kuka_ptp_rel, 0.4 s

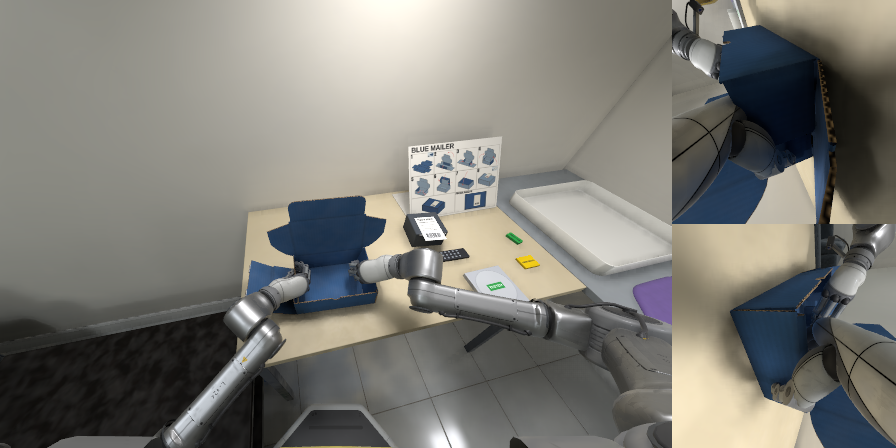R joints 31 51 -66 122 28 -36 -39, 550 -98 42, 70 9 -71, -24 96 -12, 24, tips 16 34 132, 24 74 135, 7 74 134, -11 72 131. L joints -6 22 -36 121 -2 -36 -60, 537 129 45, 89 15 -42, -14 99 5, 0, tips 17 -43 133, 25 -56 134, 7 -55 134, -11 -55 130. Torso joints 765. Base. Head 0 45. Camera 133 -1 667, 71 0 -71, 0 -100 0

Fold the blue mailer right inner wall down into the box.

R: PTP_REL {A1 -8.53, A2 -1.44, A3 5.38, A4 -2.79, A5 -5.22, A6 10.99, A7 0.74}
R: GRIP(2.8)
R: SET_thumb({thumb_x 0.1, thumb_y 7.2, thumb_z -2.1})
R: SET_index({index_x 0.4, index_y -4.9, index_z -1.2})
R: SET_middle({middle_x 0.0, middle_y -3.3, middle_z -1.0})
R: SET_ring({ring_x 0.0, ring_y -2.8, ring_z 0.0})
L: PTP_REL {A1 0.05, A2 0.01, A3 0.02, A4 -0.09, A5 0.06, A6 0.04, A7 0.01}
